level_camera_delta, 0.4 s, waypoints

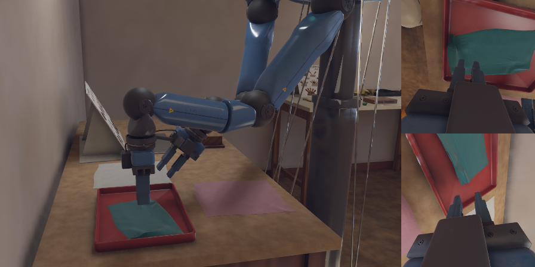R -97 367 1049, -62 77 -15, -75 -63 -18, 27. L -132 364 841, 0 100 0, -23 0 97, 17. Base. Camera 460, 0 24 97, 100 -1 0

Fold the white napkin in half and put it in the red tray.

R461503586505502476511 L476503595500551500521 B500500500
